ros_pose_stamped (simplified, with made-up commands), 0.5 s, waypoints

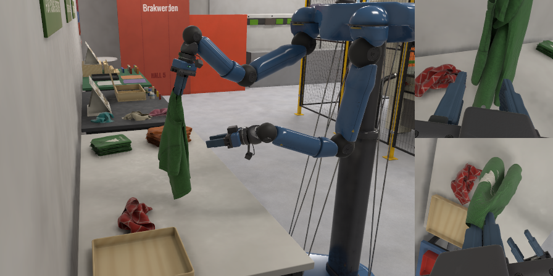R 727 -49 495, 27 -1 -96, -84 -50 -23, 6. L 624 57 308, 82 -52 -24, -53 -85 0, 47. Base. Camera 1067 1439 800, -28 -91 -31, -96 30 0
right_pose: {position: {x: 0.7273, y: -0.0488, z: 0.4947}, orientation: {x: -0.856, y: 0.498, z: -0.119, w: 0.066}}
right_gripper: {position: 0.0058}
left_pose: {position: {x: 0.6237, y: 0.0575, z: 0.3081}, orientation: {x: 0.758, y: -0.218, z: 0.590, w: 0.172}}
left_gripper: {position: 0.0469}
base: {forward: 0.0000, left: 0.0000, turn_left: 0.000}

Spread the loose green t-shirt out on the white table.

right_pose: {position: {x: 0.7272, y: -0.0488, z: 0.4950}, orientation: {x: -0.856, y: 0.498, z: -0.120, w: 0.066}}
right_gripper: {position: 0.0000}
left_pose: {position: {x: 0.6585, y: 0.0332, z: 0.3028}, orientation: {x: 0.758, y: -0.218, z: 0.590, w: 0.172}}
left_gripper: {position: 0.0452}
